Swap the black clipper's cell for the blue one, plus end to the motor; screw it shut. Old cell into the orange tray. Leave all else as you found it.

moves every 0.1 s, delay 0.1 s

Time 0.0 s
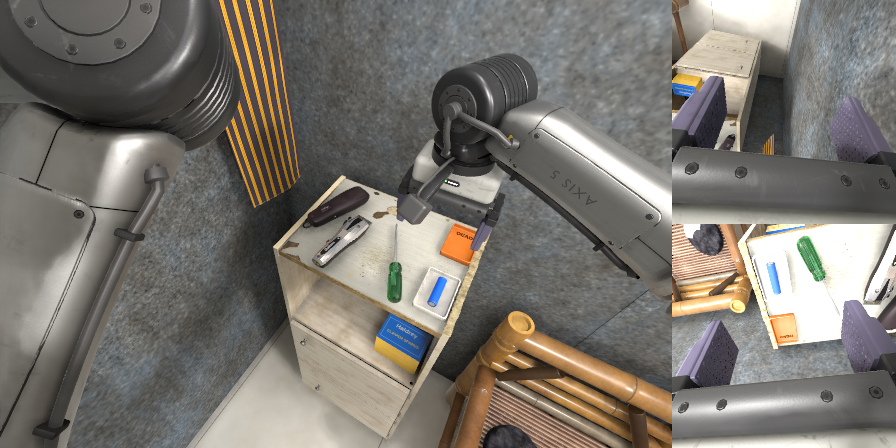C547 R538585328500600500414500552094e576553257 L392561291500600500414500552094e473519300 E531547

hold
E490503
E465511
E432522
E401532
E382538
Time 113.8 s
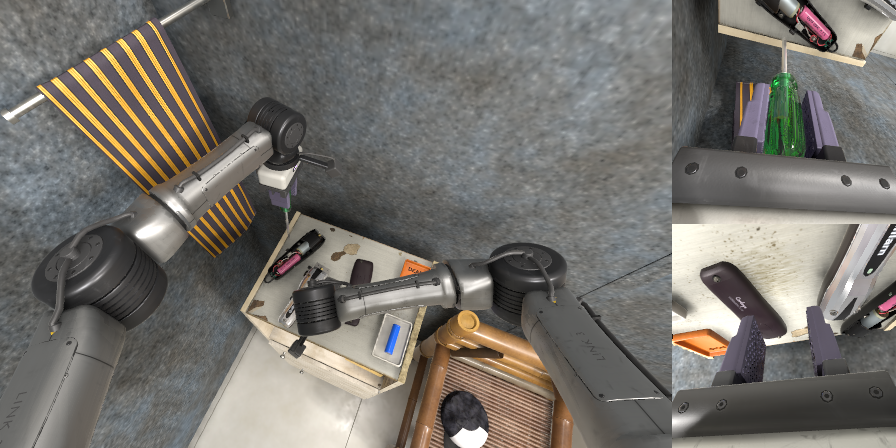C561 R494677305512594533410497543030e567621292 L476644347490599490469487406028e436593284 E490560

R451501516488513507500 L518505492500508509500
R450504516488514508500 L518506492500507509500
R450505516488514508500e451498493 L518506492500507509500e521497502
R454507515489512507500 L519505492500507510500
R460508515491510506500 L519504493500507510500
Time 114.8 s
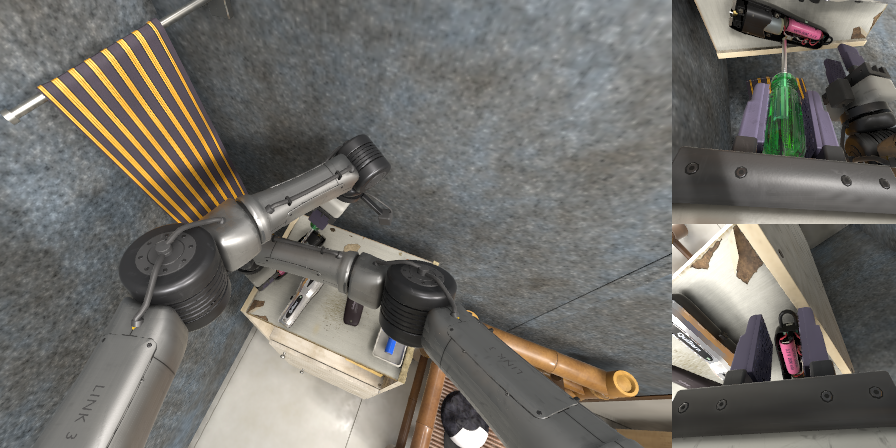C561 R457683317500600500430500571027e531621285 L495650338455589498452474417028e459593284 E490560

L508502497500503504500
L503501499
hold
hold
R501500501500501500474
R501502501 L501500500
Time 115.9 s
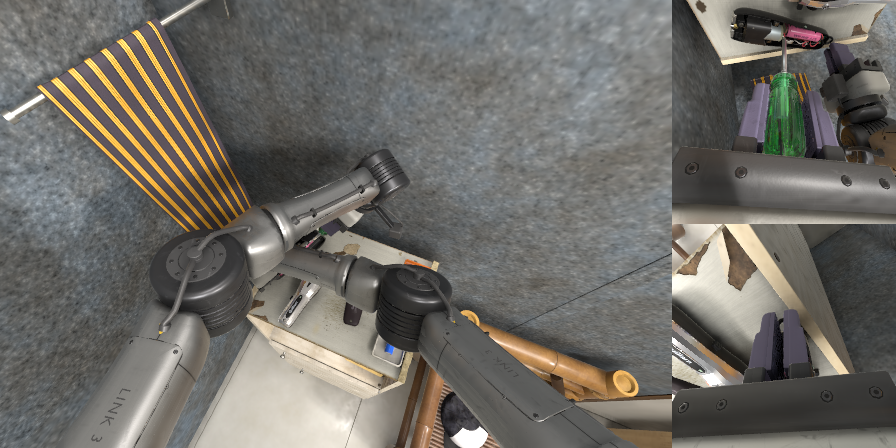C561 R458688318500600500430500572000e529622283 L498653337450587500449471419028e462595283 E490560

R500504501 L499503499
L499502499
R500500500 L499502499
L498503498
hold
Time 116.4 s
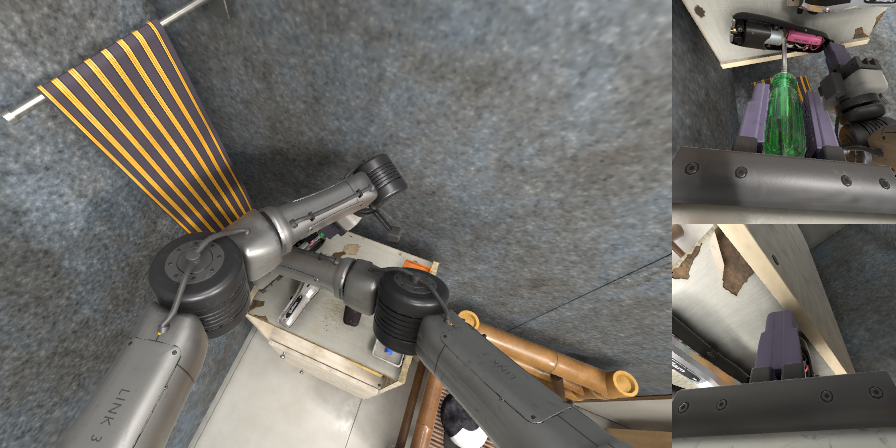C561 R458690318500600500430500572000e529623283 L498655336450587500449471419028e461596283 E490560

L497504497
L496505496
L494505495
L492505495
L492504495499499500500
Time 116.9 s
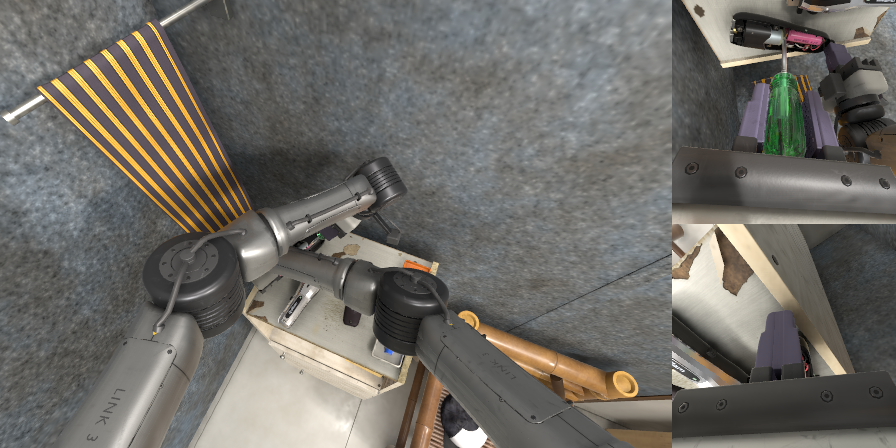C561 R458690318500600500430500571000e529623283 L497655335450587501449472419028e458597283 E490560

L494501495
L494502495
L494502495
hold
hold
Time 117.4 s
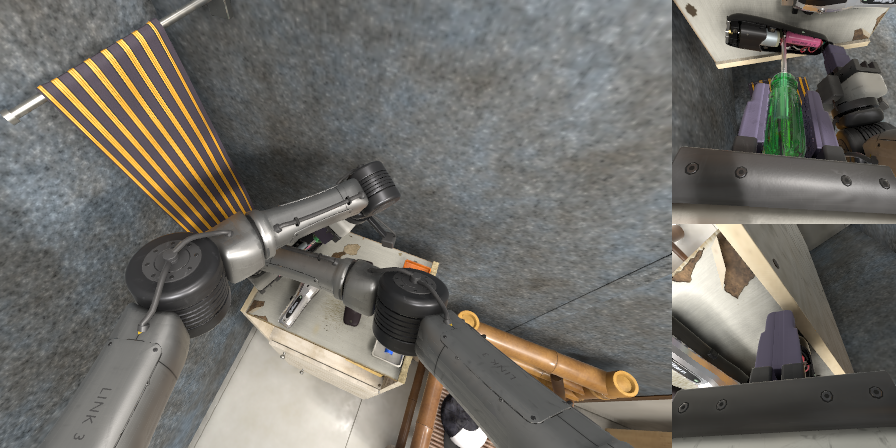C561 R457690318500600500430500571000e529623283 L495655334452588503448474419028e454597283 E490560

hold
L496502496
L495502496
L494502495
L494502495
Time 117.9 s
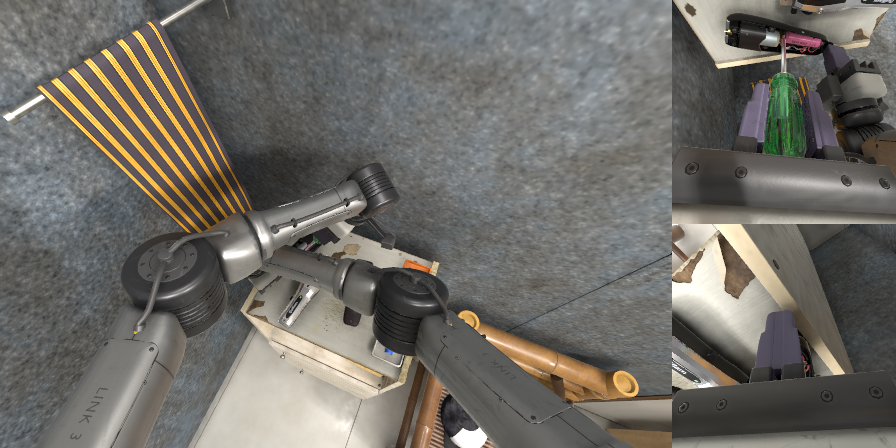C561 R457690318499600500430500571000e528623283 L495655333452588504447475419028e453597283 E490560

L495501496
L495500497
L496499497
L496497497
L496495497
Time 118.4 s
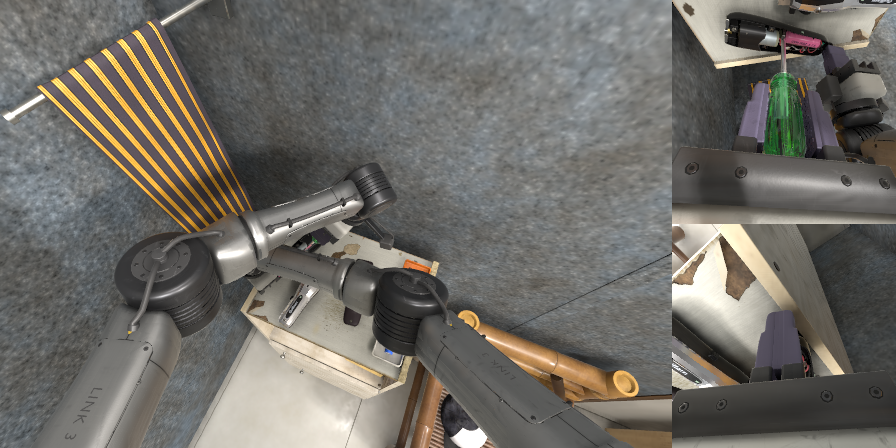C561 R457689317499600500430500571000e528623283 L494654333453588503447475419028e452597283 E490560

L496494498
L496493498e504493502
L497493498
L497494499
L497495498
